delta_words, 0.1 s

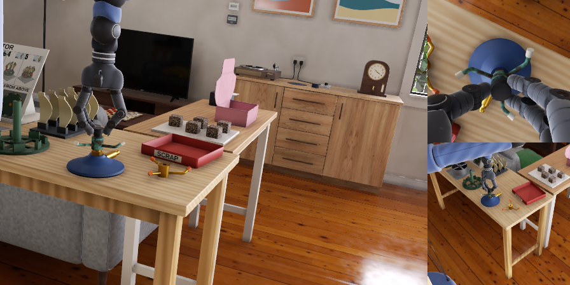R -279 310 1155, -1 100 0, -100 -1 -4, 21, tips 0 -22 176, 15 22 178, -15 21 177. Base. Camera 431, 3 26 96, 99 -12 0

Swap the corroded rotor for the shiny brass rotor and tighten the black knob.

R right 0 ccw 23 close 15t500510496i500491497m500494498 B500500500
